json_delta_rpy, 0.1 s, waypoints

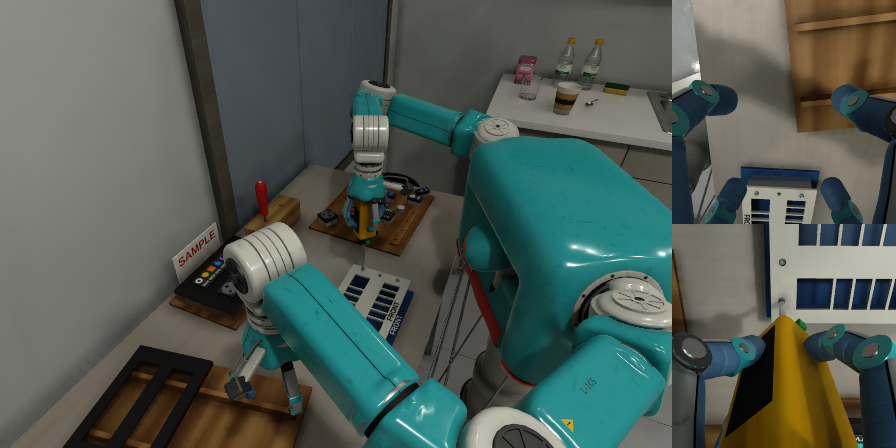R 347 -160 203, 1 0 -100, 94 35 1, 35, tips 0 -24 122, 25 0 122, 0 25 122, -24 0 122. L 490 270 247, -1 -1 -100, 91 41 -1, 76, tips 0 45 123, 44 0 123, 0 -45 123, -44 0 123. Base. Camera 419 612 757, -1 -81 -59, -100 1 0

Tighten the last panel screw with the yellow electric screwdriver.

{"right": {"position": {"x": -0.2, "y": -0.3, "z": -8.7}, "rotation": {"roll": -0.6, "pitch": -0.1, "yaw": 0.0}, "grip": 0.16, "thumb": {"thumb_x": 0.0, "thumb_y": 27.9, "thumb_z": -16.9}, "index": {"index_x": -38.1, "index_y": 0.0, "index_z": -25.1}, "middle": {"middle_x": 0.0, "middle_y": -39.0, "middle_z": -27.1}, "ring": {"ring_x": 38.0, "ring_y": 0.0, "ring_z": -26.0}}, "left": {"position": {"x": 0.7, "y": -0.5, "z": -0.1}, "rotation": {"roll": 0.1, "pitch": 0.1, "yaw": -0.8}, "grip": 0.61, "thumb": {"thumb_x": 0.0, "thumb_y": -0.7, "thumb_z": -0.2}, "index": {"index_x": 0.3, "index_y": 0.0, "index_z": 0.0}, "middle": {"middle_x": 0.0, "middle_y": -0.3, "middle_z": 0.0}, "ring": {"ring_x": -0.3, "ring_y": 0.0, "ring_z": 0.0}}, "base": {"forward": -0.7, "left": 0.0, "turn_left": 0.0}}
